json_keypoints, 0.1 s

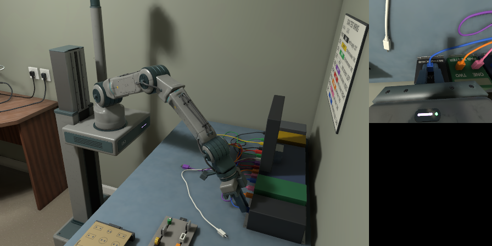R 774 -290 52, 50 -1 -86, -1 100 -2, 15. Base. Camera 837 -1074 710, -31 85 -43, 93 35 3
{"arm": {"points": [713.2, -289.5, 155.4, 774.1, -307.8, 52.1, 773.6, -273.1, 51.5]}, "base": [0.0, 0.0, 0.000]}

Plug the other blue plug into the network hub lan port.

{"arm": {"points": [712.5, -289.9, 155.4, 773.0, -315.1, 51.9, 772.3, -265.4, 51.3]}}
